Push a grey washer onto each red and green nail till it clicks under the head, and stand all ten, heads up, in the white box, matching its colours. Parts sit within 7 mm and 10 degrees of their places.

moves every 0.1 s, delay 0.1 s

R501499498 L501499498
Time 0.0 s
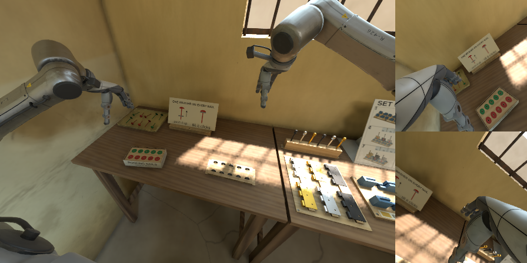C538 R557557375500600500529500596104t509490633i525612635m507613635r489613631e614532295 L425571369500600500471500404104t509510633i525388635m507387635r489387631e359561292 E517538

Ri499500500m500498500
Ri497500500m499479498r500489501
Ri494500500m498453484r499455493
Ri493500499m500441458r499436468
Rm501457453r500445443
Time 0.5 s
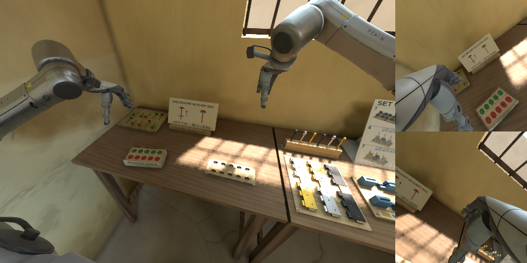C538 R557557375500600500529500596089t509490633i521612635m505578627r488584630e614531295 L425571369500600500471500404104t509510633i525388635m507387635r489387631e359561292 E517538

Rm502481465r501474448
Rm501496486r501494475
Rm500498493r501499493
Rm500500495r501500497
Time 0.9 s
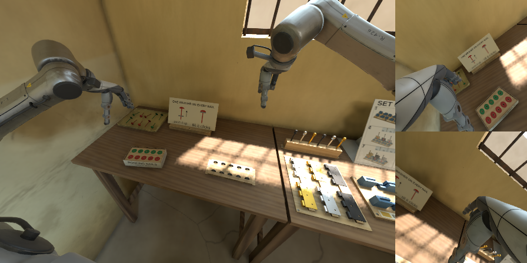C538 R557557375500600500529500596074t509490633i517612634m507547585r489543575e614531295 L425571369500600500471500404104t509510633i525388635m507387635r489387631e359561292 E517538

Rm500500496
Lr500501500
Rr500500499 Lr499519501
Lr499551488
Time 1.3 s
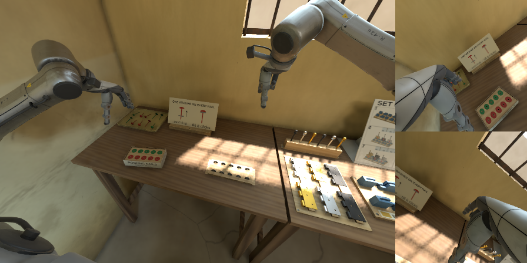C538 R557557375500600500529500596073t509490633i517612634m507547580r490543572e614531295 L425571369500600500471500404104t509510633i525388635m507387635r489387631e359561292 E517538

Li501500500r500567456
Lr501549446
Lr502520457
hold
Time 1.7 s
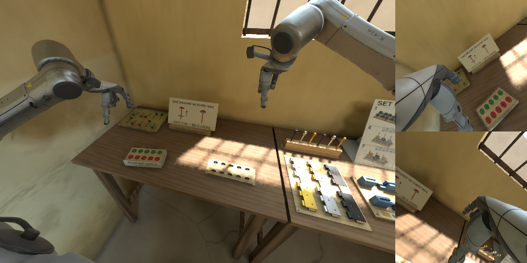C538 R557557375500600500529500596073t509490633i517612634m507547580r490543571e614531295 L425571369500600500471500404104t509510633i526388635m507387635r488457586e359561292 E517538

Lr501501493
Lr500499495
hold
hold
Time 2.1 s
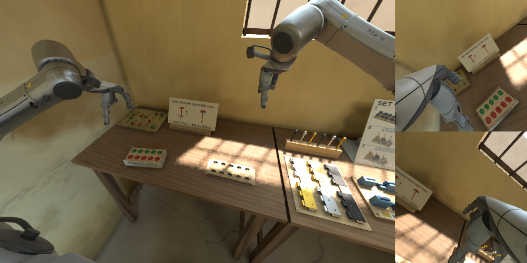C538 R557557375500600500529500596073t509490633i517612634m507547580r490543571e614531295 L425571369500600500471500404104t509510633i526388635m507387635r490458574e359561292 E517538

Lr500500499
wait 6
L502501499500501500500
L506506500499504499500e505509507
L513512502497507498500e509517513
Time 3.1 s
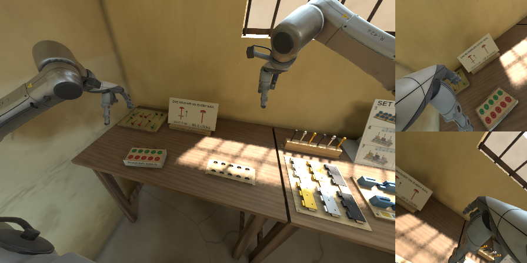C538 R557557375500600500529500596073t509490633i517612634m507547580r490543571e614531296 L426572370500600499470499405104t509510633i526388635m507387635r489457571e359561292 E517538

L521518503495511497500e513522518
L530522504495515495500e519530522
L540525504495519494500e526536527
L552527502494523494500e534537533
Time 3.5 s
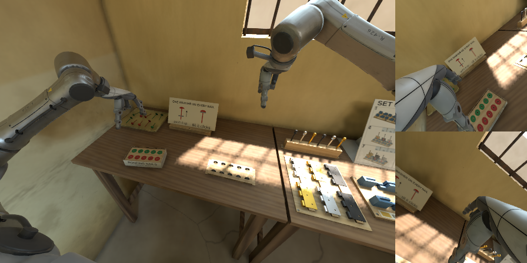C538 R557557375500600500529500596073t509490633i517612634m507547580r490543571e614532295 L436581371505600492453495412104t509510633i526388635m507387635r489457571e364570298 E517538

L566527499495528494500e543537538
L580525495496533493500e553535542
L591521489498537492500e562532543
L601515481499540492500e571526543
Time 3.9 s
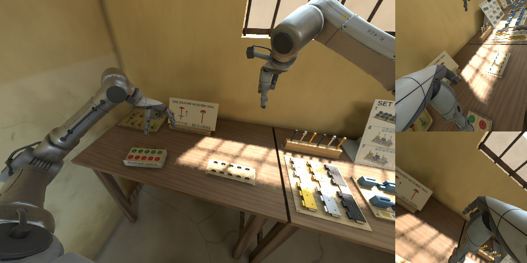C538 R557557375500600500529500596073t509490633i517612634m507547580r490543571e614531295 L465592370507598481420495441104t509510633i526388635m507387635r489457571e381585313 E517538

L607508471501543492500e580518542
L610502459504545493500e587510538
L609498448505546493500
L603494439506546493500
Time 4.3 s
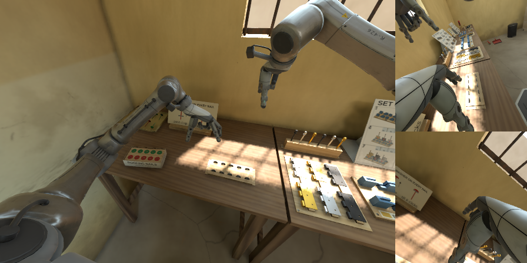C539 R557557375500600500529500596073t509490633i517612634m507547580r490543571e613531295 L510596357504598479400504501104t509510633i526388635m507387635r489457571e413592331 E517538

L594492433507545493500
L583492429508542494500e585484509
L570493427507539495500e578480503
L557495429507536496500e569480497
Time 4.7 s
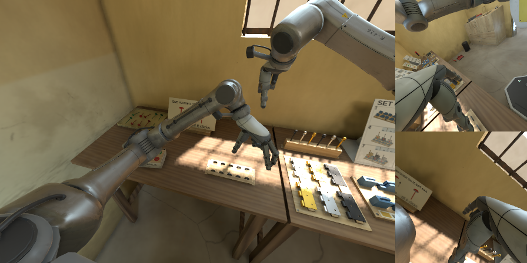C539 R557557375500600500529500596073t509490633i517612634m507547580r490543571e613531295 L548594329500599488422507562104t509510633i526388635m507387635r489457571e451588339 E517538

L544497435506532497500e561481492
L533499444505527497500e550483490
L523500454504522498500e539487490
L515501466503516499500e528492491
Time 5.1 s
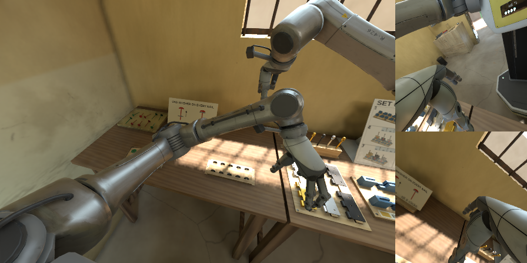C538 R557557375500600500529500596073t509490633i517612634m507547580r490543571e612531296 L565593304499600497457502590104t509510633i526388635m507387635r489457571e477579337 E517538

R498499500 L508500479502509499500e518494494
L503499490500504499500e506497498
Le501501499
hold
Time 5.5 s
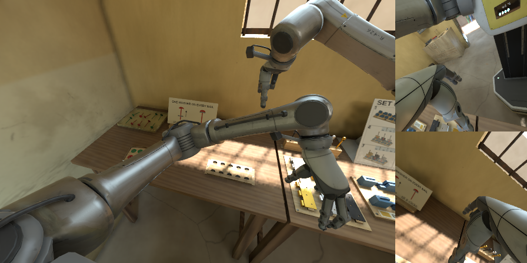C538 R557557375500600500529500596073t509490633i517612634m507547580r490543571e612531296 L569593297500600499469500595104t509510633i526388635m507387635r489457571e486576334 E517538

hold
hold
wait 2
L497499499
hold
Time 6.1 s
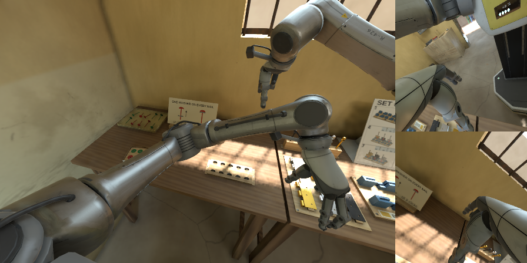C538 R557557375500600500529500596073t509490633i517612634m507547580r490543571e613531295 L569593297500600499468501595104t509510633i526388635m507387635r489457571e486576334 E517538

hold
hold
hold
B501501502
B504506510
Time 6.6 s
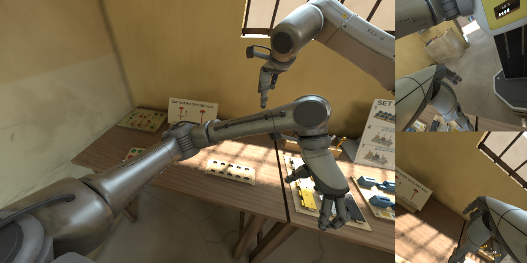C538 R557557375500600500529500596073t509490633i517612634m507547580r490543571e613531295 L569593297500600499468501595104t509510633i526388635m507387635r489457571e486576334 E517538

B510513523
B515521536
L495499503 B520527547
B524533557
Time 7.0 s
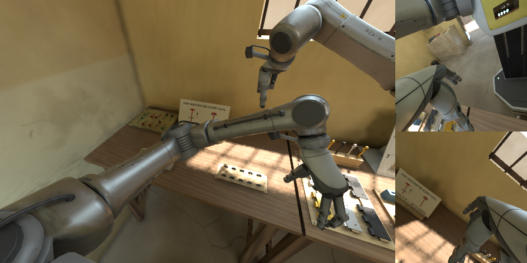C538 R556557376500600500528500596074t509490633i517612634m507547580r490543571e613531293 L568593297500600499468500595104t509510633i526388635m507387635r489457571e487576334 E517538

B527539566
B529543572
B531545576
B531546578
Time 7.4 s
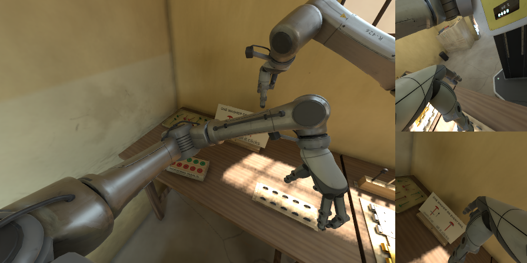C538 R556557375500600500529500596074t509490633i517612634m507547580r490543571e615531290 L568593297500600499468501595104t509510633i526388635m507387635r489457571e490576332 E517538

B531546578
B530545576
L499498497501500500500 B529542572
B526537564
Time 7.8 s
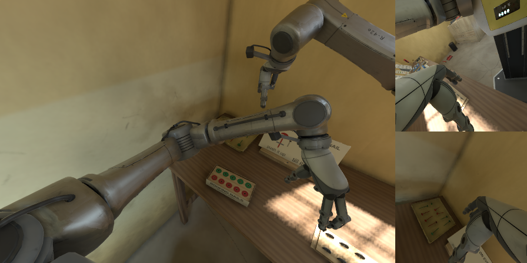C539 R557557375500600500529500596074t509490633i517612634m507547580r490543571e616531289 L569593296500600499468501595104t509510633i526388635m507387635r489457571e490576332 E517538

B522532555
B518526545
B514519533
B509511521
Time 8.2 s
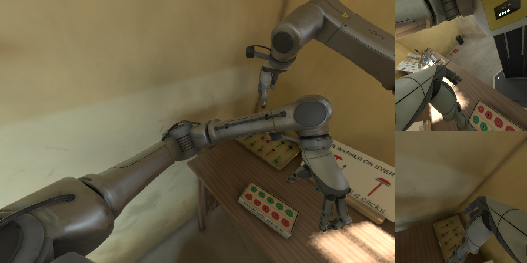C539 R557557374500600499529500596074t509490633i517612634m507547580r490543571e613531294 L569593296500600499468501595104t509510633i526388635m507387635r489457571e487576333 E517538

B504505508
L502500498
hold
hold
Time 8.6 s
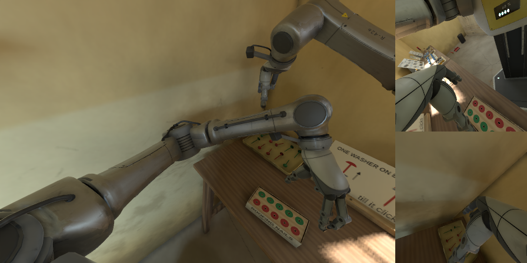C538 R557557375500600500529500596074t509490633i517612634m507547580r490543571e612531295 L569593296500600500468500595104t509510633i526388635m507387635r489457571e486576334 E517538

hold
hold
hold
hold
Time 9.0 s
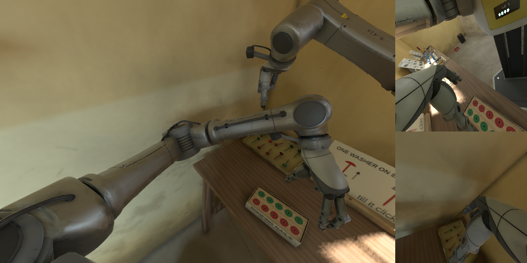C538 R557557375500600500528500596074t509490633i517612634m507547580r490543571e613531295 L569593297500600500468500595104t509510633i526388635m507387635r489457571e486576334 E517538

hold
hold
hold
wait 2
R497500499500500502500
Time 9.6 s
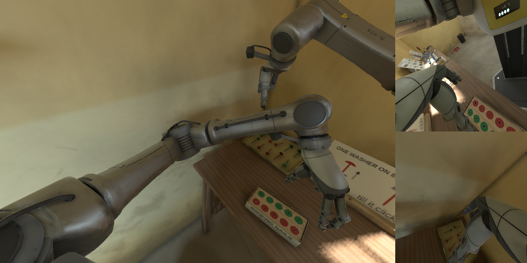C538 R557557375500600500529500596074t509490633i517612634m507547580r490543571e613531295 L569593297500600500468500595104t509510633i526388635m507387635r489457571e486576334 E517538

R492502497500500505500
R486505495500500511500e504509499
R480506493499501517500e506509497
R475505491498501523500e509513495
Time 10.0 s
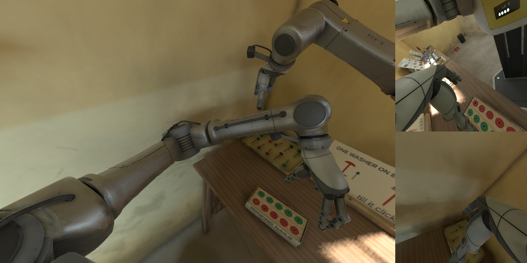C538 R554559374492600500528503596074t509490633i517612634m507547580r490543571e614533295 L569593297500600500468500595104t509510633i526388635m507387635r489457571e486576334 E517538

R470503488497502529500e511519494
R466499485495504535500e513523492
R464492481492507541500e515527490
R466482479489509547500e517531488
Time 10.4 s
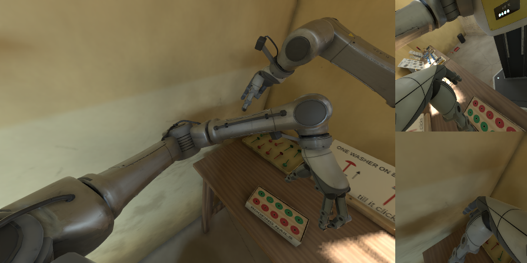C538 R538558368447585496527522594074t509490633i517612634m507547580r490543571e618538292 L569592297500600500468500595104t509510633i526388635m507387635r489457571e486575334 E517538

R471472477485511552500e519530484
R480463478479513556500e519534481
R493452483473515560500e518537479
R509445490468516563500e518536476
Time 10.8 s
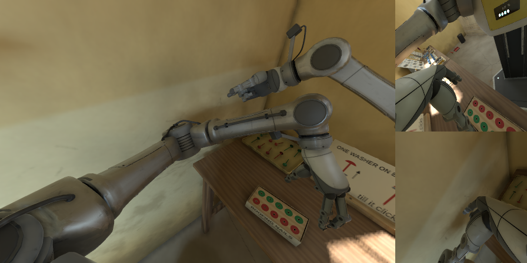C538 R526546360406534495516555582074t509490633i517612634m507547580r490543571e626550286 L569593297500600500468500595104t509510633i526388635m507387635r489457571e486576334 E517539

R528446496462516565500e519536472
R548451505457516567500e518537469
R565462513454515568500e516537467
R576475518454514569500e514536466
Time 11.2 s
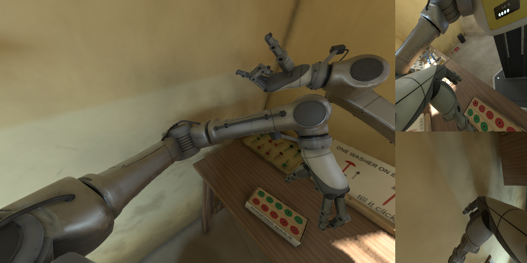C538 R541519361424443531455581538074t509490633i517612634m507547580r490543571e634563274 L569593297500600500468500595104t509510633i526388635m507387635r489457571e486576334 E517538

R580489519455513567500e512532467
R577502516458513563500e509525471
R569515512461513558500e508520473
R558530507462513553500e507517475
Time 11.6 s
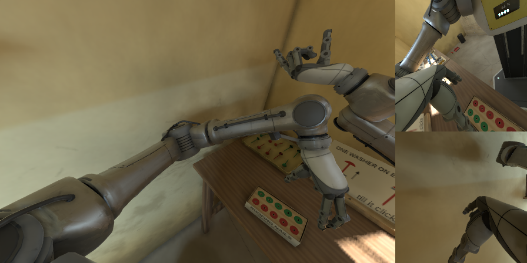C538 R577516371496442581405526514074t509490633i517612634m507547580r490543571e640573260 L569593297500600500468500595104t509510633i526388635m507387635r489457571e485576334 E517538

R546547502460513548500e506513478
R535560495459512543500e505510479
R526571486458512538500e505509479
R522579478457513535500e505507478
